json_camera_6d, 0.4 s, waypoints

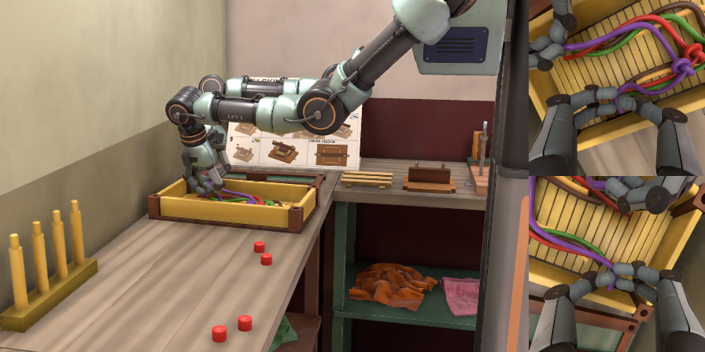R -150 15 1589, -10 100 -1, -97 -9 -22, 0, tips 0 -11 129, 12 4 131, -12 5 132. L -133 42 1491, 16 82 54, 73 27 -63, 0, tips 0 9 129, 12 -8 131, -12 -7 130. Base. Camera 1278, 0 -97 -26
{"right": {"position": [-0.150, 0.015, 1.589], "rotation": [0.217, 0.015, -0.976, -0.972, -0.094, -0.217], "gripper": 0.000, "thumb": [0.000, -0.011, 0.129], "index": [0.012, 0.004, 0.131], "middle": [-0.012, 0.005, 0.132]}, "left": {"position": [-0.133, 0.042, 1.491], "rotation": [0.665, -0.496, 0.558, 0.730, 0.272, -0.627], "gripper": 0.000, "thumb": [0.000, 0.009, 0.129], "index": [0.012, -0.008, 0.131], "middle": [-0.012, -0.007, 0.130]}, "base": [0.000, 0.000, 0.000]}

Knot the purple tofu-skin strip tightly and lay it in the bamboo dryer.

{"right": {"position": [-0.166, 0.028, 1.590], "rotation": [0.272, -0.017, -0.962, -0.958, -0.096, -0.269], "gripper": 0.009, "thumb": [0.000, -0.017, 0.129], "index": [0.012, 0.015, 0.130], "middle": [-0.012, 0.014, 0.130]}, "left": {"position": [-0.150, 0.051, 1.503], "rotation": [0.740, -0.414, 0.530, 0.666, 0.340, -0.664], "gripper": 0.010, "thumb": [0.000, 0.016, 0.129], "index": [0.012, -0.015, 0.130], "middle": [-0.012, -0.015, 0.130]}, "base": [0.000, 0.000, 0.000]}
